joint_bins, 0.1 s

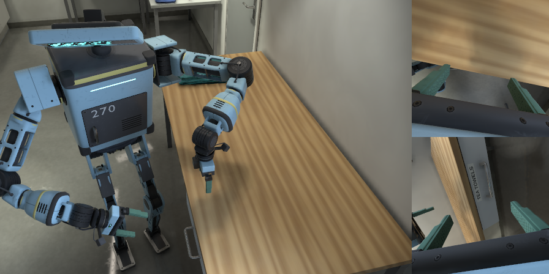R joints 43 43 -58 99 90 -30 38, 443 -88 832, 28 82 -50, -16 -48 -87, 108. L joints 112 40 -116 107 -91 68 -43, 446 202 925, 0 0 -100, 95 -32 0, 108. Torso joints 487. Base. Camera 1227 -267 1893, -66 40 -64, 51 86 0

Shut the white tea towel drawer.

done
